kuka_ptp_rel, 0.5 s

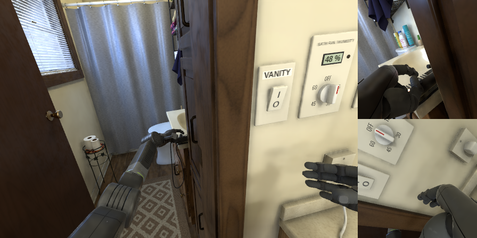R joints 142 53 -122 125 -45 5 -97, 443 -4 1092, -19 98 -4, 91 16 -38, 96, tips 15 -12 123, 21 106 124, 4 106 125, -13 107 122, -28 104 102. L joints 74 33 -6 32 50 -36 -13, 784 527 847, 53 -16 -83, -81 -36 -46, 0, tips 33 -78 94, 29 -110 121, 6 -40 64, -10 -38 59, -22 -38 54. Torso joints 171. Camera 168 54 1290, 75 56 -36, 56 -82 -10

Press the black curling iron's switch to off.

R: PTP_REL {A1 -0.10, A2 -0.01, A3 0.07, A4 -0.06, A5 0.00, A6 0.04, A7 -0.03}
L: PTP_REL {A1 -3.10, A2 -0.17, A3 0.38, A4 2.78, A5 -0.37, A6 0.68, A7 1.48}
